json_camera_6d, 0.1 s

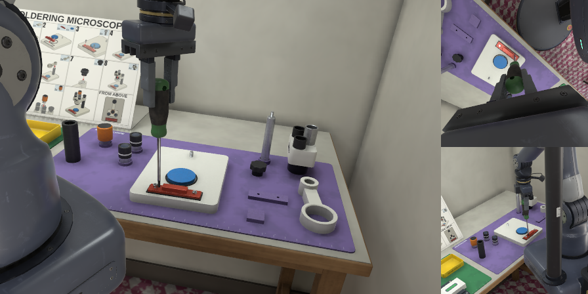R -103 -84 589, -9 90 43, -68 26 -69, 31. Base. Camera 1177, 9 -90 -43
{"arm": {"position": [-0.103, -0.084, 0.589], "rotation": [0.729, 0.355, -0.585, -0.678, 0.261, -0.687], "gripper": 0.031}, "base": [0.000, 0.000, 0.000]}

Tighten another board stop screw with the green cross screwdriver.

{"arm": {"position": [-0.102, -0.084, 0.591], "rotation": [0.964, 0.187, -0.186, -0.248, 0.398, -0.883], "gripper": 0.021}, "base": [0.000, 0.000, 0.000]}
